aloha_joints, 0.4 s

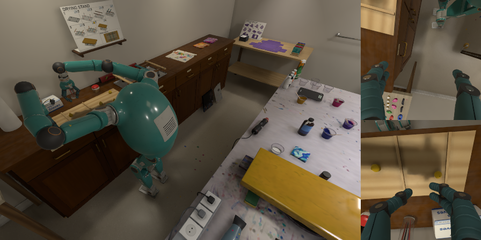R joints 130 13 -69 52 98 -101 -10, 509 140 275, 3 1 -100, 20 98 2, 34, tips 0 -26 146, 12 25 146, -12 25 147. L joints 97 132 -46 122 -53 104 -155, 276 424 343, 1 0 -100, -100 0 -1, 126, tips 0 75 145, 12 -74 146, -12 -74 147. Torso joints 409. Base. Camera -670 686 1007, 35 -65 -67, -88 -48 0
[1.692, 2.303, -0.811, 2.122, -0.920, 1.822, -2.711, 1.00, 0.000, 0.075, 0.145, 0.012, -0.074, 0.146, -0.012, -0.074, 0.147, 2.276, 0.235, -1.197, 0.913, 1.706, -1.759, -0.172, 0.27, 0.000, -0.026, 0.146, 0.012, 0.025, 0.146, -0.012, 0.025, 0.147, 0.409, 0.000, 0.000, 0.000]

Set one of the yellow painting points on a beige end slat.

[1.692, 2.306, -0.820, 2.117, -0.923, 1.818, -2.721, 1.00, 0.000, 0.075, 0.145, 0.012, -0.074, 0.147, -0.012, -0.074, 0.147, 2.278, 0.226, -1.199, 0.899, 1.704, -1.759, -0.178, 0.27, 0.000, -0.026, 0.145, 0.012, 0.025, 0.146, -0.012, 0.025, 0.146, 0.409, 0.003, 0.019, -0.002]
